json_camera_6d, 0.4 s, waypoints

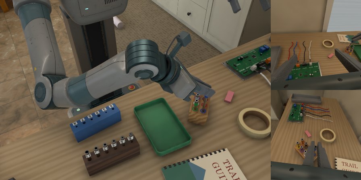R 205 1 687, 73 26 63, 34 66 -67, 10. L 394 -281 821, 26 95 -18, -91 17 -38, 128. Camera 650, -4 -69 -72
{"right": {"position": [0.205, 0.001, 0.687], "rotation": [0.592, -0.701, -0.398, 0.339, 0.664, -0.666], "gripper": 0.010}, "left": {"position": [0.394, -0.281, 0.821], "rotation": [0.326, -0.262, -0.908, -0.910, 0.174, -0.377], "gripper": 0.128}}

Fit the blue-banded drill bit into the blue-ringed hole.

{"right": {"position": [0.205, 0.004, 0.690], "rotation": [0.590, -0.702, -0.398, 0.340, 0.663, -0.667], "gripper": 0.009}, "left": {"position": [0.394, -0.281, 0.821], "rotation": [0.325, -0.263, -0.908, -0.910, 0.174, -0.376], "gripper": 0.128}}
